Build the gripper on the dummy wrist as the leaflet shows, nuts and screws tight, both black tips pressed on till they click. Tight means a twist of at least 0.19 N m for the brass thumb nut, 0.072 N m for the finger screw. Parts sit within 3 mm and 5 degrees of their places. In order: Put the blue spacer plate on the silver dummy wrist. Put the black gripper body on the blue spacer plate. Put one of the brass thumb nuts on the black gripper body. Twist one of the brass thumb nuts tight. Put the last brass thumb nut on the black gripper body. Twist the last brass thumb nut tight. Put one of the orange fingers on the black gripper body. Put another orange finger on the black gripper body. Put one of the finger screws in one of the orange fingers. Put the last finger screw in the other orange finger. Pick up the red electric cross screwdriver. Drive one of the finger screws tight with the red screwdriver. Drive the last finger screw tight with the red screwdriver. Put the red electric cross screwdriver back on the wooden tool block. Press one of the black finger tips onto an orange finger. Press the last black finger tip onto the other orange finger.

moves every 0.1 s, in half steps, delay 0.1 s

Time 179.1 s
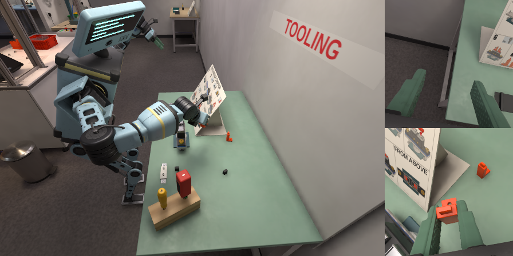C541 R519638418541573554580499440021e437600344 L456603580565576503505499400058e370605622

B540482449
B534484456
B521490472
hold
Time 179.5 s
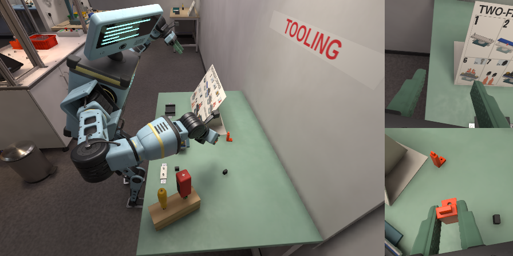C541 R529640392547573549571501430021e434600331 L489604561563577494491500400058e409605615

hold
hold
hold
hold
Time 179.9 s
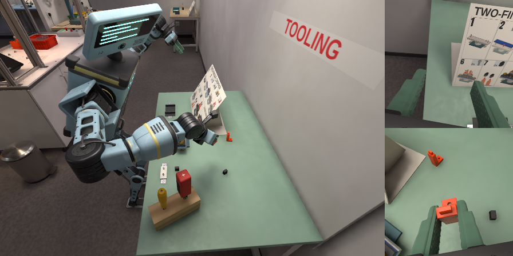C541 R527639391548573548571500429021e434600329 L488603561564577493490500400058e413605614

hold
hold
hold
hold
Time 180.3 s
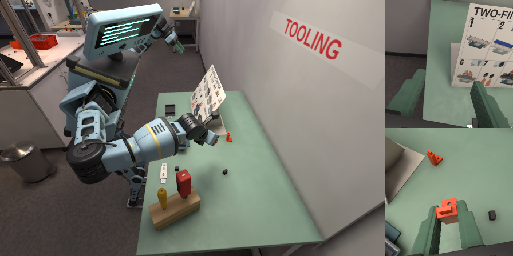C541 R528639391548573548571500429021e434600329 L489604561564577493490500400058e413605614

hold
R484498515500490500500
R467496535500478500500
R455496546500470500500
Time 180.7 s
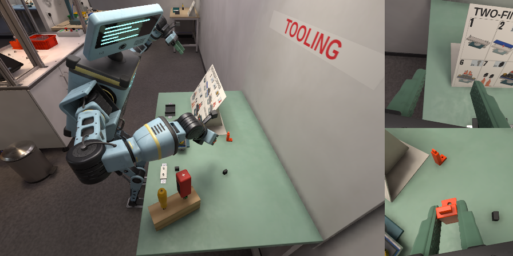C541 R524639395544573552576500435021e433601329 L489604561564577493490500400058e413605614

R448496553500466500500
R447498554501464501500
R447498554501464501500
R445500556500464500500
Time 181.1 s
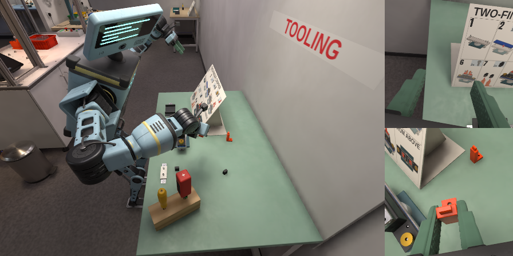C541 R513638406529573562590500457021e434601329 L489604561564577493490500400058e413605614

R445502556500464500500
R444504554501462501500e514494509
R442506556501462501500e518492510
R442506556500466500500e521494510
